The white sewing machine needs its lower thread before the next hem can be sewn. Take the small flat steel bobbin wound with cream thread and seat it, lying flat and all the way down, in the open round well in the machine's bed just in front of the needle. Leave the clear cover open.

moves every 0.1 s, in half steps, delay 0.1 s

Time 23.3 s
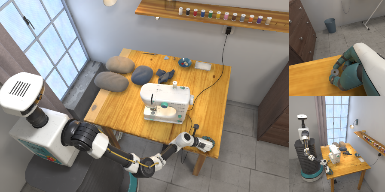C554 R575816383550568553573500431006t515530624i516559625m506544572r490540564l479539558e471760329

R498494500m500500497r500500497
R494484501495498495500m500500497r500500497l501501497
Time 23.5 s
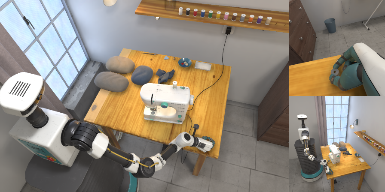C554 R575816383550568553573500431005t515531624i516559625m506544571r490540563l479539557e471760329

R486470500491494491500t501510497i501489496m500500497r500500497
R463456508488488485500
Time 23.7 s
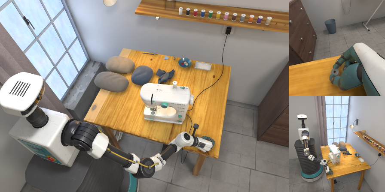C554 R574814383552568552573497432005t515531624i516559625m506544569r491540561l479540554e471759327

R438450523488480483500m500500497r500500497l500500498
R412462536488476487500
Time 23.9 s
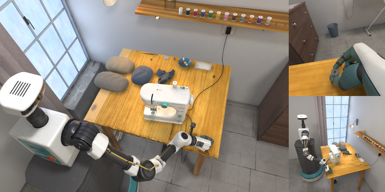C554 R569809385552567552577490437006t515531624i516559625m506544568r491540560l479540554e471757321

R398476544491472495500
R393488547492470501500t502511497m500500497r499501498l500501499
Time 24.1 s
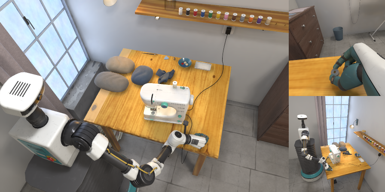C554 R560807389549568554582486444006t515531624i516559625m506544566r491540558l479540553e470755316

R392492545492470501500
R390492541492470501500
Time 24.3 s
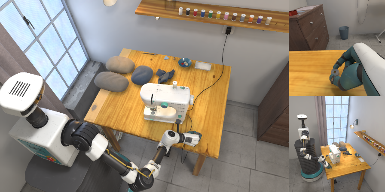C554 R552806392545569557586485451006t515531624i516559625m507544565r490540557l479540552e469755314

R390490539494468501500m500501498r500502499l500501499
R388484537492468501500
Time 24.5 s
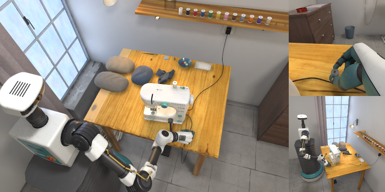C554 R541806396539571559590484459006t515531624i516559625m507544564r490540557l479541552e467754310

R387480533492468499500
R389476529492468499500
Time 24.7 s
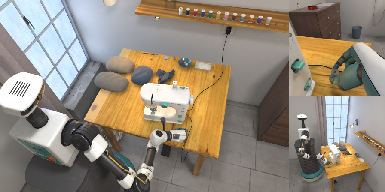C554 R530804400533572561594483469006t515531624i516559625m507545562r490542556l478542551e465754307

R391472529494468499500
R391470529496468500500
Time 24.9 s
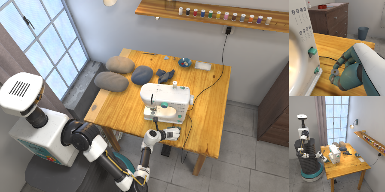C554 R517802403526574562597481482006t515531624i516559625m507545562r490542556l478542551e461753302

R389470531498468504500
R391474535501468510500
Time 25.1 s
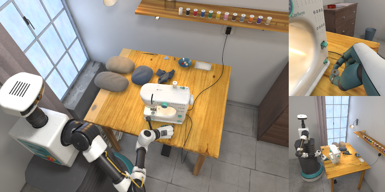C554 R506799405519575564598482492006t515531624i516559625m507545562r490542556l478542551e458754300

R396480542504468516500
R413490546510472521500
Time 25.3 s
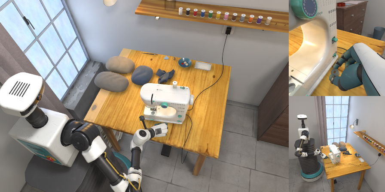C554 R496797409508575566599487502006t515531624i516559625m507545562r490542556l478542551e453757299

R431496548515478522500
R455502542512484521500
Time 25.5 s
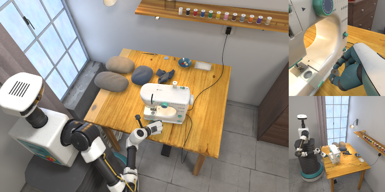C554 R489797413498572570599494510006t515531624i516559625m507545562r490542556l478542551e448760299

R471502532510490515500
R486500518505494507500
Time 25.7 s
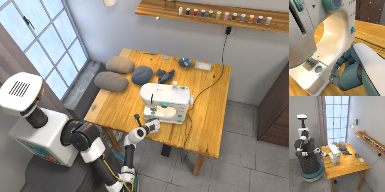C554 R485797417491569572599499513006t515531624i516559625m507545562r490542556l478542551e446763301

hold
hold
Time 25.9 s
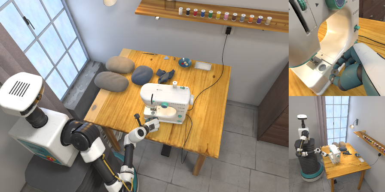C554 R485797418490568572599500514006t515531624i516559625m507545562r490542556l478542551e445763301

R498498502500500500500
hold
R499498508
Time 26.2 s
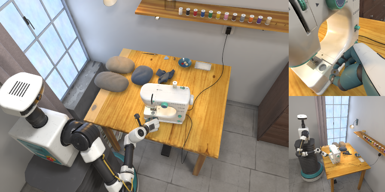C554 R484797418490568573599500514006t515531624i516559625m507545562r490542556l478542551e445763301

R503500524
R507502543
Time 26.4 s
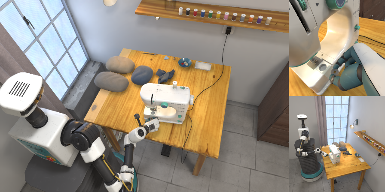C554 R484797418489568573599500514006t515531624i516559625m507545562r490542556l478542551e444765303

R509506559
R509506561
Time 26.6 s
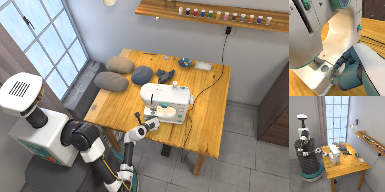C554 R485797421490568573599500514006t515531624i516559625m507545562r490542556l478542551e443767306

R508508551
R506508534
